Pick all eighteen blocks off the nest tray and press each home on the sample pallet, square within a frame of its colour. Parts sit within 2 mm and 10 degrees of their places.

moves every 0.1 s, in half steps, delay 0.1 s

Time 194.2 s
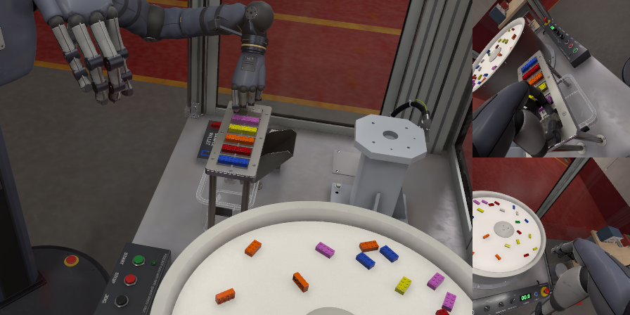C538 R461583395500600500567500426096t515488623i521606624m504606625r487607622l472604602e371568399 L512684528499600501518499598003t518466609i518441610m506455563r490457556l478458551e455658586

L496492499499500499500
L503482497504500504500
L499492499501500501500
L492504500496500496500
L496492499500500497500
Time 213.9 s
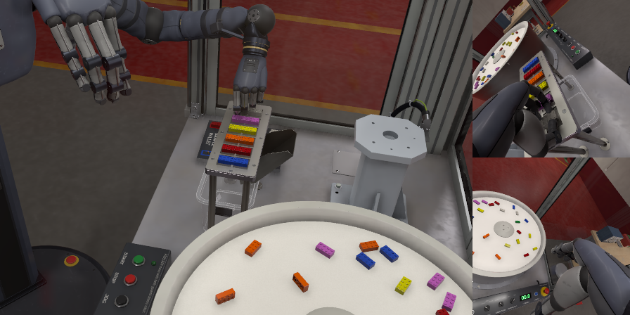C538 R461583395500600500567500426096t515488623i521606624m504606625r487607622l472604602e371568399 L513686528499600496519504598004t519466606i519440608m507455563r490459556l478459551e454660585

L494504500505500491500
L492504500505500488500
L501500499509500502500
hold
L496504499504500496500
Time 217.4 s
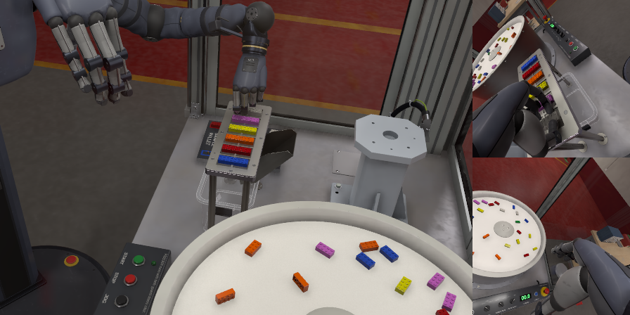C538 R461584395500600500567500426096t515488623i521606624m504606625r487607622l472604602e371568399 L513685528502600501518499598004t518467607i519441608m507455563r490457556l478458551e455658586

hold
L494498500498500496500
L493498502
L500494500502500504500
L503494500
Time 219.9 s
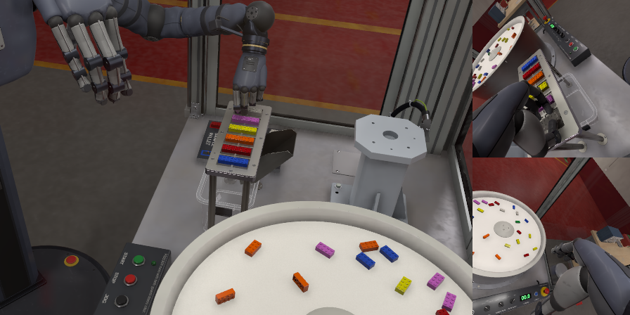C538 R461583395500600500567500426096t515488623i521606624m504606625r487607622l472604602e371568399 L513684528501600501518499598003t518466608i519441609m507455563r490457556l478458551e455658586

hold
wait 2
Lt502483489i503516490
Lt501494497i501506497
L500500500t500501500i500499500
Lt500502500i500498500
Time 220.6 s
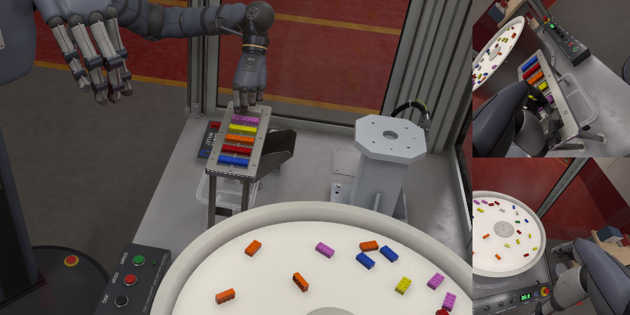C538 R461583395500600500567500426096t515488623i521606624m504606625r487607622l472604602e371568399 L513684528501600501518499598004t518467608i518441609m507455563r490457556l478458551e455658586

Lt500504500i500496500
Lt500506501i499493500m500500502r500501501l500501501
Lt500503499i499495499m500501505r500501502l501503503
Li500498499m500500506r500502506l501503506
Li500500499m500500506r500501504l500501504
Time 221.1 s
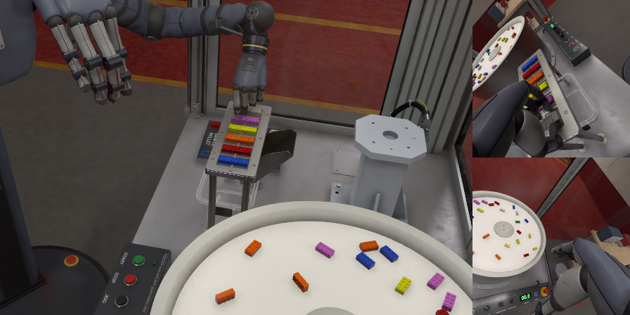C538 R461583395500600500567500426096t515488623i521606624m504606625r487607622l472604602e371568399 L513684528501600501518499598012t518472607i518434608m507456566r490458557l478460553e455658586

Lm500500506r500501507l500500502
Lm500501505l500500502
L499502499r500501503
L499504499r500500501
L499508501492500500500r500500501l501500502
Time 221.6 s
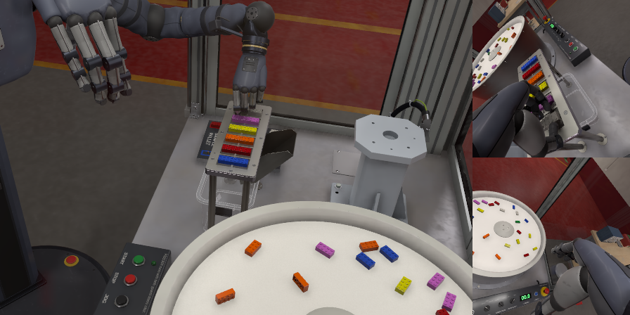C538 R461583395500600500567500426096t515488623i521606624m504606625r487607622l472604602e371568399 L513685528501600501518499598011t518472607i518435608m507457574r490460565l478461557e455658586

L500512503485500502500
L500510503
L500508503i500501500l500500501
hold
hold
Lt499495500i500505501
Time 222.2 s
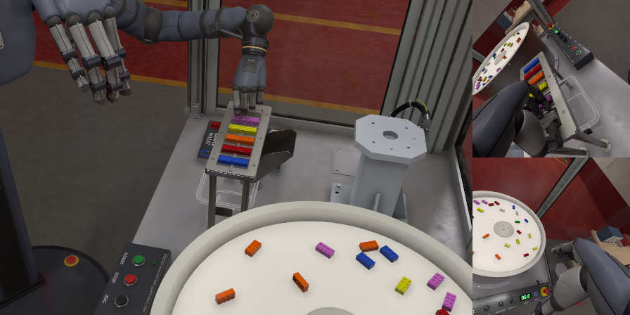C538 R460583395500600500567500426096t515488623i521606624m504606625r487607622l472604602e371568399 L513686528500600494518506598011t518472607i518434607m507457574r490460566l479461560e453660585

hold
L501508501501500501500t500496500i501505500
Lt500503500i501506499
Li501506500
Lt500499499i500503499
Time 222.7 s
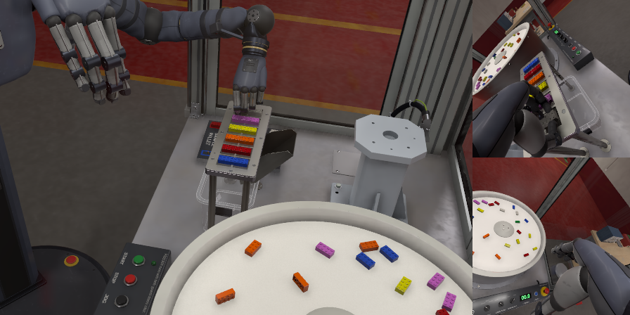C538 R460583395500600500567500426096t515488623i521606624m504606625r487607622l472604602e371568399 L513686528499600493518507598006t517469607i518440608m507457574r490460566l479461560e453660585

Lt502488494i502510494m500500497r500500498l500500498
Lt502481490i503516489r500500497l501500497
Lt502480489i504518487m500500497r500500497
Lt502481489m500500497r500500497l501499497
Lm500500497r500500497
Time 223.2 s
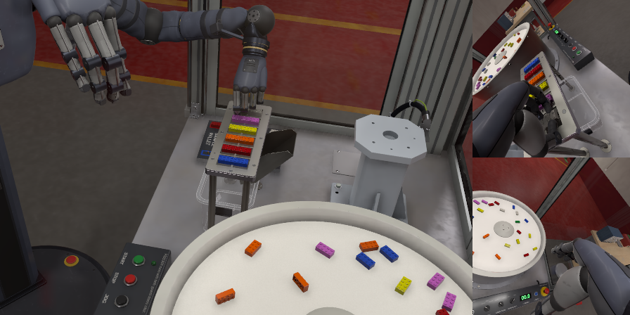C538 R461583395500600500567500426096t515488623i521606624m504606625r487607622l472604602e371568399 L513686528499600493518507598003t518467606i519441608m507457571r490460563l479461557e453660585

Lm500500497r500500497l500500498
Lm500500497r500500497l500500498
hold
Lm500500497r500499497l500499498
hold
L500506500503500500500
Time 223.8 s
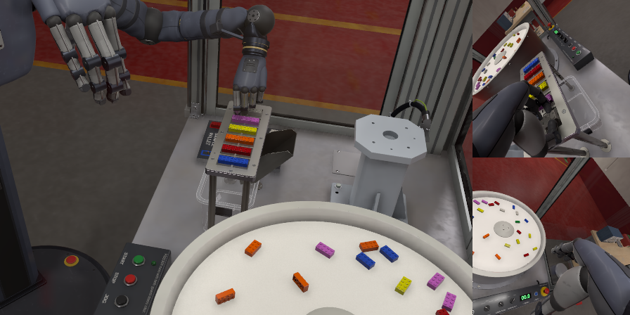C538 R460583395500600500567500426096t515488623i521606624m504606625r487607622l472604602e371568399 L513686528499600493518507598003t518467606i519440608m507456566r490460559l479460553e453660585

L500504500506500500500m500499498r499499499l500499499
L501502499507500501500
L504500498507500507500
L503500500506500503500r500499499
L494504500505498488500
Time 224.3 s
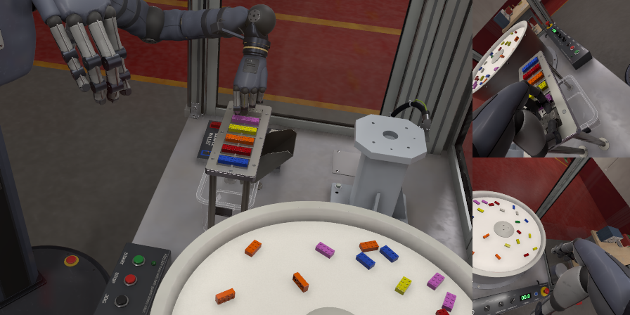C538 R460583395500600500567500426096t515488623i521606624m504606625r487607622l472604602e371568399 L513686528497600496519504598004t518467606i519441608m507455563r490458557l478458551e455659585

L494502500507498490500
L504498498509500505500
L504500498507500507500
L496502499504500493500
L494502500502500491500
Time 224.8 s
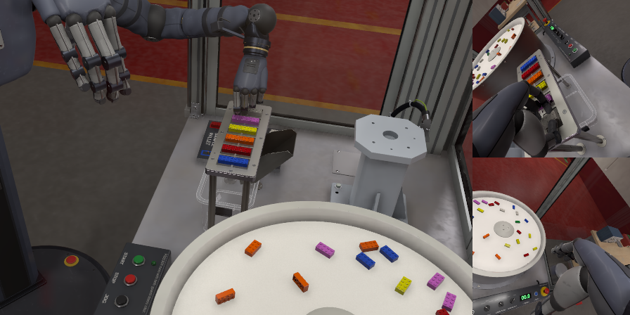C538 R460583395500600500567500426096t515488623i521606624m504606625r487607622l472604602e371568399 L513685528499600500519500598004t518467607i519441608m507455563r490458556l478458551e455658585

L504498498503500505500
L504498498
L494502500503498494500
L494500500
L504498498503500505500
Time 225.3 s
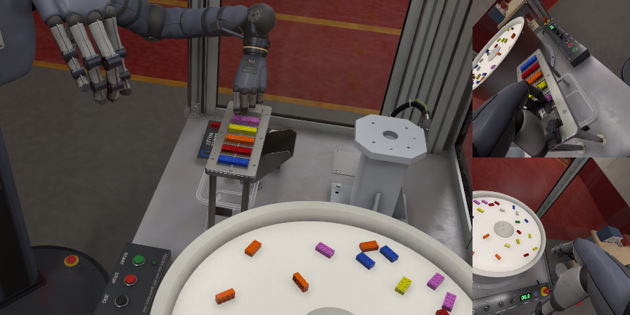C538 R461583395500600500567500426096t515488623i521606624m504606625r487607622l472604602e371568399 L513685528501600500519499598004t518467607i519441608m507455563r490458556l478458551e454658586

L505498497
L496502499500500494500
L494502500
L503498500502500504500
hold
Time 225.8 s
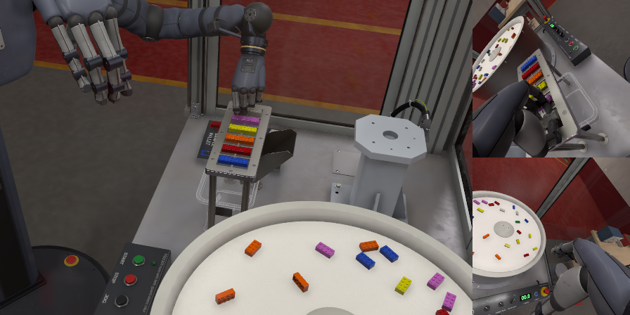C538 R461583395500600500567500426096t515488623i521606624m504606625r487607622l472604602e371568399 L513685528502600501518499598004t519467606i519441608m507455563r490458556l478458551e454659586

L497502500500500494500
L494502500498500493500
L503496500500500506500
hold
L496500502500500494500
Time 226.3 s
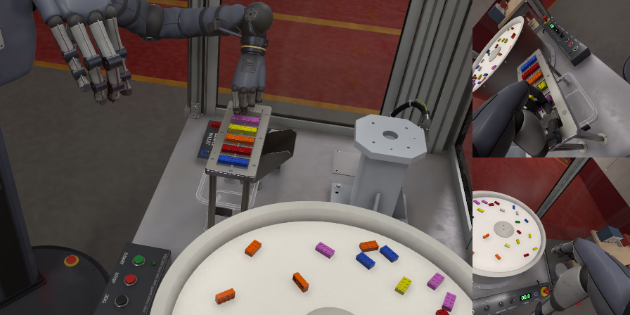C538 R461583395500600500567500426096t515488623i521606624m504606625r487607622l472604602e371568399 L513685528500600501519499598004t519467607i519441608m507455563r490458556l478458551e455658586

L494502500
L504498498502500504500
L507496498
L496500502500500494500
L494502500498500493500
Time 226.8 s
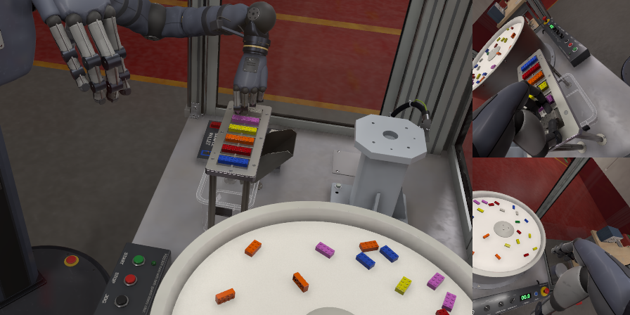C538 R460583395500600500567500426096t515488623i521606624m504606625r487607622l472604602e371568399 L513684528499600502519499598004t519467606i519441608m507455563r490458556l478458551e456657585

L503498500502500507500
hold
L496502502500500494500
L494502500
L503496500500500506500
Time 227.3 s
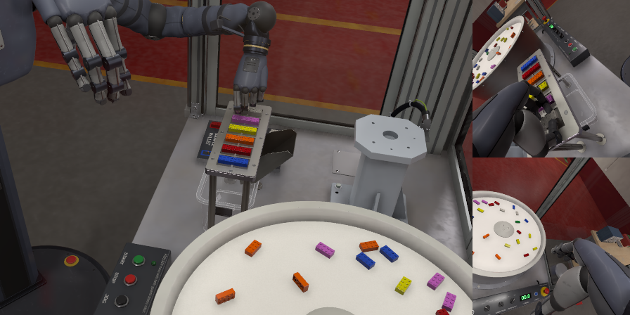C538 R461583395500600500567500426096t515488623i521606624m504606625r487607622l472604602e371568399 L513685528501600501519498598004t519467606i519441608m507455563r490458556l478458551e455658586

hold
L497502500500500494500
hold
L501496499500500506500
hold
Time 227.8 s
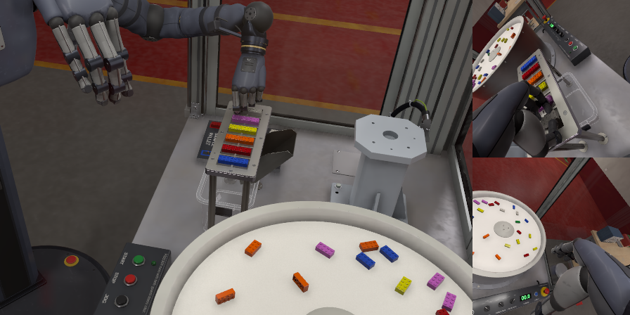C538 R461584395500600500567500426096t515488623i521606624m504606625r487607622l472604602e371568399 L513685528502600501519498598004t519467606i519441608m507455563r490458556l478458551e454658586

L496500502500500494500
L493504502
L503498500500500506500
hold
L496500502500500494500t500482488r500499499
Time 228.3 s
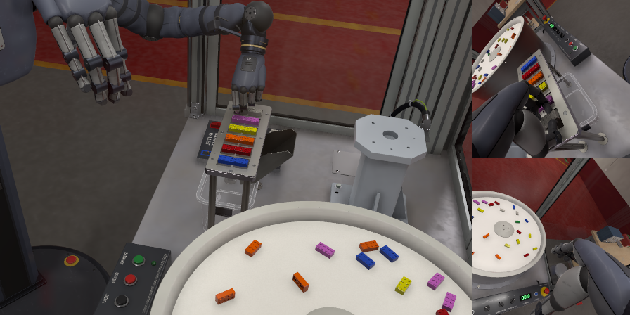C538 R461583395500600500567500426096t515488623i521606624m504606625r487607622l472604602e371568399 L513684528500600501519499598004t519467606i519441608m507455563r490458556l478458551e455657586

L493504502500500492500
L503496500500500506500
hold
L494500500500500494500
L492504500
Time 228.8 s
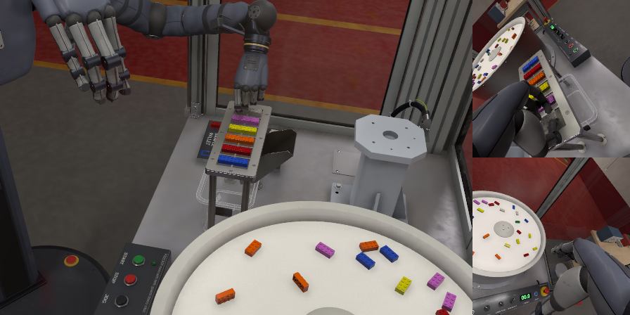C538 R460583395500600500567500426096t515488623i521606624m504606625r487607622l472604602e371568399 L514683528499600501519499598004t519467606i519440608m507455563r490457556l478458551e456657586

L503496500502500504500
hold
L497502500498500496500
L490506502497500492500
L496500502499500499500
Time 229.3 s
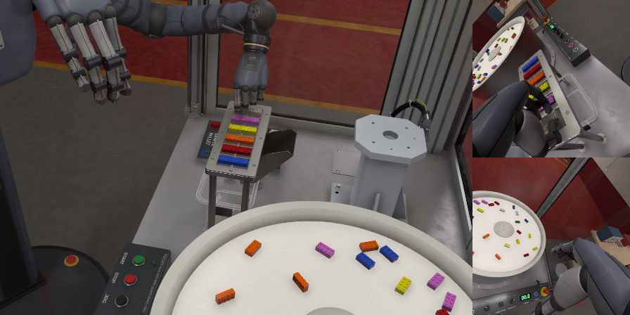C538 R461583395500600500567500426096t515488623i521606624m504606625r487607622l472604602e371568399 L513684528501600501519498598004t519467606i519440608m507455563r490457556l478458551e455657586

L503494500502500504500
L504496498
hold
hold
hold
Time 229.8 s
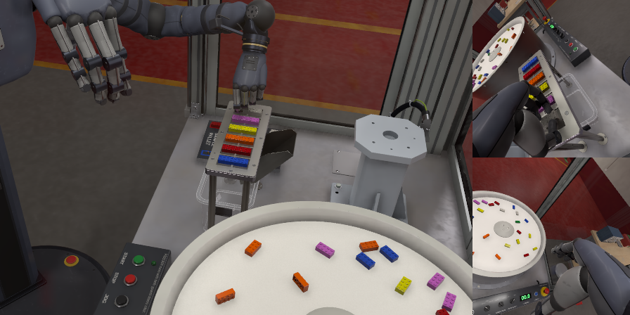C538 R461583395500600500567500426096t515488623i521606624m504606625r487607622l472604602e371568399 L513683528501600501519498598004t519467606i519440608m507455563r490457556l478458551e455657586

hold
hold
L500490500t499483489i503517488
L500482500t499487492i503515491
L500474500t499489493i502513492
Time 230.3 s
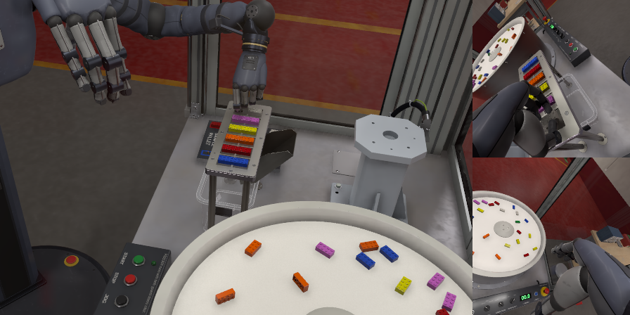C538 R461583395500600500567500426096t515488623i521606624m504606625r487607622l472604602e371568399 L513683528501600501519498598004t518467606i519440608m507455563r490457556l478458551e455657586

L499472499t499491494i502511493
L500482500t499492495
L500494500t500493495i502510494
Lt500494496i502509494
hold
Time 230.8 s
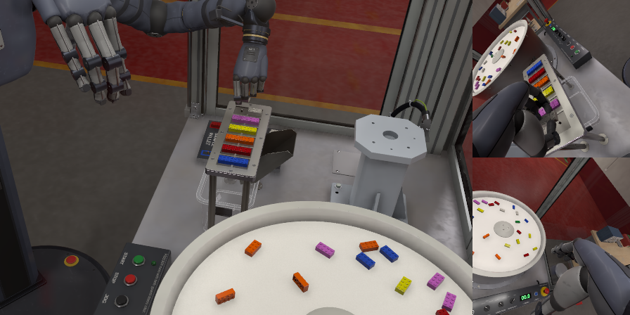C538 R461583395500600500567500426096t515488623i521606624m504606625r487607622l472604602e371568399 L513678528501600501519498598004t516467606i518440608m507455563r490457556l478458551e457655586

L500500500500498500500t500495497i501508495
L500498503500492500500
L499498507500484500500
L501496517501474499500
L504496528500468497500t501496497
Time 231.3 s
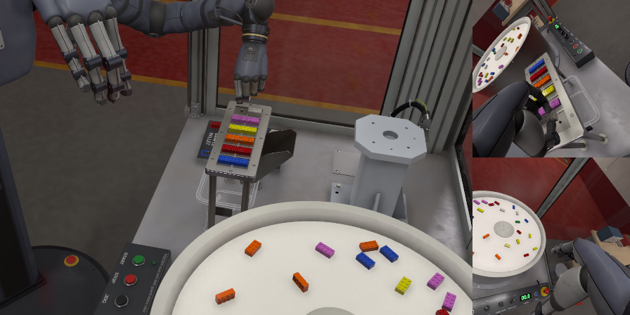C538 R461583395500600500567500426096t515488623i521606624m504606625r487607622l472604602e371568399 L513678529501600501513499599004t516467606i518440608m507455563r490457556l478458551e456656587

L506496538500466497500
L508498545501464499500
L510502549501464499500
L511506550500466497500
L513512552500466497500
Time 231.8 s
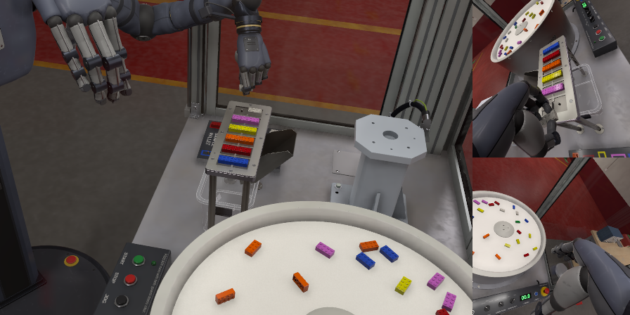C538 R461583395500600500567500426096t515488623i521606624m504606625r487607622l472604602e371568399 L515677539502600502481498598004t517467606i518440608m507455563r490457556l478458551e447660589

L514518550501466499500
L515524549501464499500
L517530547500464497500
L517536547500466497500
L516544542501466499500
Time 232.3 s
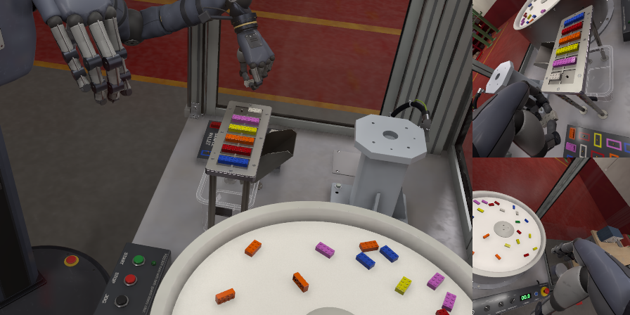C538 R461583395500600500567500426096t515488623i521606624m504606625r487607622l472604602e371568399 L520682552503600502451499587004t517467606i518440608m507455563r490457556l478458551e439664589

L518550537501464496500
L517556534501464496500
L517562532500466497500
L517568526500466497500
L517574520500464497500
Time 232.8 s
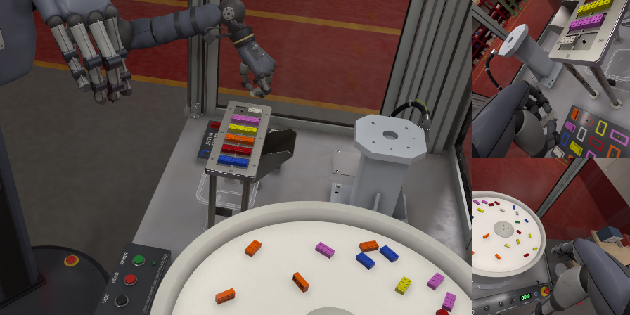C538 R461583395500600500567500426096t515488623i521606624m504606625r487607622l472604602e371568399 L524696563504600503425501567004t517467606i518440607m507455563r490457556l478458551e431670586

L515576516500464497500
L513578512500466497500
L513580509501466496500
L512578505501464496500
L510574501500466497500
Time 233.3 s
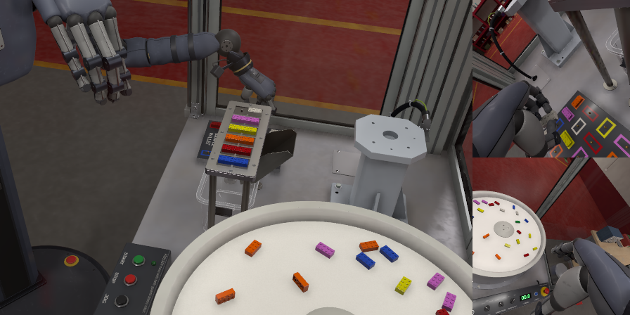C538 R461583395500600500567500426096t515488623i521606624m504606625r487607622l472604602e371568399 L529717567505600504408503539004t517467606i518440607m507455563r490457556l478458551e427678576

L506560500500470497500
L501546499500474497500
L501538499500484497500
L500534500
L500522500
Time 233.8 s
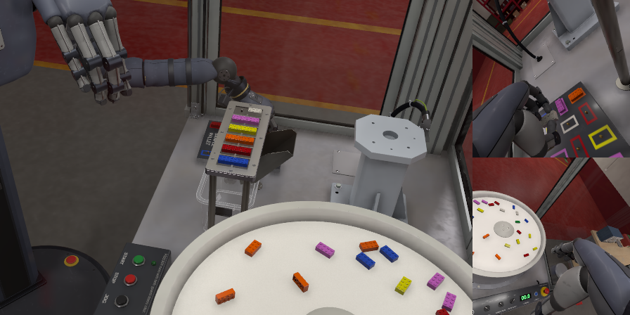C538 R461583395500600500567500426096t515488623i521606624m504606625r487607622l472604602e371568399 L530732567506600504401505515004t517467606i518440607m507455563r490457556l478458551e425684566

hold
hold
hold
hold
L497518495504500496500
L494536489507500493500
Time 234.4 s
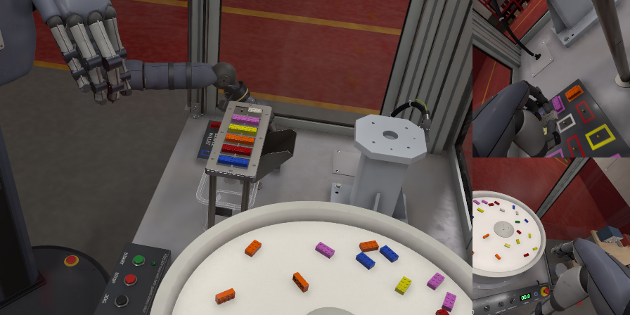C538 R461583395500600500567500426096t515488623i521606624m504606625r487607622l472604602e371568399 L530735567506600505401506515004t517467606i518440607m507455563r490457556l478458551e425684565

L495540490
L498530496
L500522500
L500516500
L500510500
